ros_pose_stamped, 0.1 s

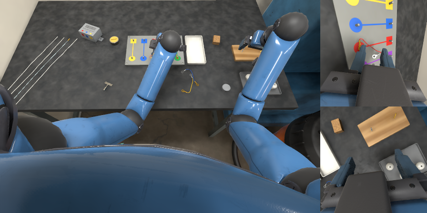R 629 -291 146, 51 -7 -86, -14 -99 0, 94. L 626 128 70, 54 35 -77, 84 -11 54, 36. Camera 88 11 642, 39 7 -92, 17 -98 0
right_pose: {position: {x: 0.6287, y: -0.2908, z: 0.1455}, orientation: {x: 0.962, y: -0.066, z: 0.266, w: 0.018}}
right_gripper: {position: 0.0940}
left_pose: {position: {x: 0.6256, y: 0.1276, z: 0.0698}, orientation: {x: 0.664, y: 0.665, z: 0.335, w: 0.070}}
left_gripper: {position: 0.0355}

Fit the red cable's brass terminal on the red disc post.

right_pose: {position: {x: 0.6289, y: -0.2910, z: 0.1453}, orientation: {x: 0.962, y: -0.066, z: 0.265, w: 0.018}}
left_pose: {position: {x: 0.6439, y: 0.1238, z: 0.0695}, orientation: {x: 0.773, y: 0.574, z: 0.256, w: 0.085}}
